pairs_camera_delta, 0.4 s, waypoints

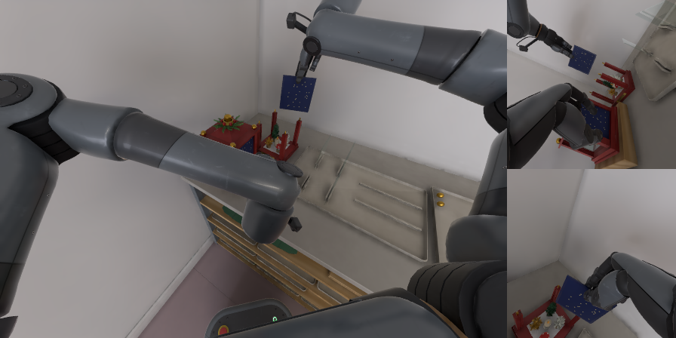R 155 -309 571, -17 57 80, 26 -76 60, 0, tips 17 39 123, 24 53 125, 6 52 124, -14 43 56. L 10 14 500, -32 12 94, -34 91 -23, 17, tips 17 -23 124, 25 -69 125, 6 -44 75, -13 -40 67. Base. Camera 518, 0 -69 -72

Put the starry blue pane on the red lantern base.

R: position x=-11 y=-21 z=+50 rotation rx=+0.3 ry=+10.6 rz=+10.6 thumb thumb_x=+3 thumb_y=+20 thumb_z=-9 index index_x=-1 index_y=-14 index_z=-6 middle middle_x=+0 middle_y=-8 middle_z=-5 ring ring_x=+0 ring_y=+0 ring_z=+0 | L: position x=+0 y=+0 z=+0 grip=-1 thumb thumb_x=+0 thumb_y=+0 thumb_z=-1 index index_x=+0 index_y=+0 index_z=+0 middle middle_x=+0 middle_y=+0 middle_z=+0 ring ring_x=+0 ring_y=+1 ring_z=+0 | base forward=+0 left=+0 turn_left=+0.0
